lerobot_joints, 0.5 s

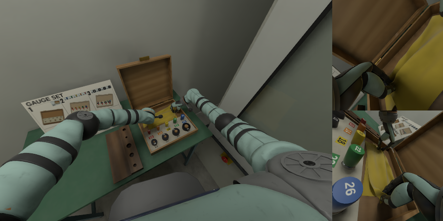R joints 45 25 -25 40 98 -69 -52, 572 -213 21, 3 4 -100, 46 89 5, 0, tips 13 33 103, 17 45 104, 3 46 105. L joints 77 8 -109 57 66 -65 125, 540 -2 21, 1 1 -100, -97 -24 -1, 0, tips 13 -31 103, 16 -44 105, 3 -44 104. Torso joints 388. Base. Head -14 49. Camera 77 -20 656, 63 -16 -76, -25 -97 0
{"right_j1.pos": 45.1, "right_j2.pos": 25.2, "right_j3.pos": -25.5, "right_j4.pos": 39.9, "right_j5.pos": 97.7, "right_j6.pos": -69.1, "right_j7.pos": -51.5, "right_grip.pos": 0, "right_thumb_x.pos": 12.8, "right_thumb_y.pos": 32.8, "right_thumb_z.pos": 103.4, "right_index_x.pos": 17.3, "right_index_y.pos": 44.5, "right_index_z.pos": 104.5, "right_middle_x.pos": 3.4, "right_middle_y.pos": 45.6, "right_middle_z.pos": 104.7, "left_j1.pos": 77.4, "left_j2.pos": 7.7, "left_j3.pos": -108.9, "left_j4.pos": 56.6, "left_j5.pos": 66.4, "left_j6.pos": -65.1, "left_j7.pos": 125.1, "left_grip.pos": 0, "left_thumb_x.pos": 13.0, "left_thumb_y.pos": -31.3, "left_thumb_z.pos": 103.2, "left_index_x.pos": 15.8, "left_index_y.pos": -43.7, "left_index_z.pos": 104.7, "left_middle_x.pos": 3.5, "left_middle_y.pos": -44.4, "left_middle_z.pos": 104.0, "t1.pos": 388.1, "forward.pos": 0.0, "left.pos": 0.0, "turn_left.pos": 0.0, "pan.pos": -14.2, "tilt.pos": 48.7}

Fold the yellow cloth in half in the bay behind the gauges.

{"right_j1.pos": 44.3, "right_j2.pos": 26.5, "right_j3.pos": -25.8, "right_j4.pos": 43.4, "right_j5.pos": 97.5, "right_j6.pos": -70.1, "right_j7.pos": -48.6, "right_grip.pos": 0, "right_thumb_x.pos": 14.9, "right_thumb_y.pos": 48.9, "right_thumb_z.pos": 97.4, "right_index_x.pos": 16.6, "right_index_y.pos": 33.7, "right_index_z.pos": 100.1, "right_middle_x.pos": 3.7, "right_middle_y.pos": 40.4, "right_middle_z.pos": 102.5, "left_j1.pos": 79.8, "left_j2.pos": 9.1, "left_j3.pos": -109.8, "left_j4.pos": 60.1, "left_j5.pos": 68.1, "left_j6.pos": -66.1, "left_j7.pos": 126.8, "left_grip.pos": 0, "left_thumb_x.pos": 14.4, "left_thumb_y.pos": -46.4, "left_thumb_z.pos": 97.1, "left_index_x.pos": 16.3, "left_index_y.pos": -32.6, "left_index_z.pos": 100.0, "left_middle_x.pos": 3.9, "left_middle_y.pos": -39.3, "left_middle_z.pos": 102.1, "t1.pos": 388.0, "forward.pos": 0.0, "left.pos": 0.0, "turn_left.pos": 0.0, "pan.pos": -14.2, "tilt.pos": 48.7}
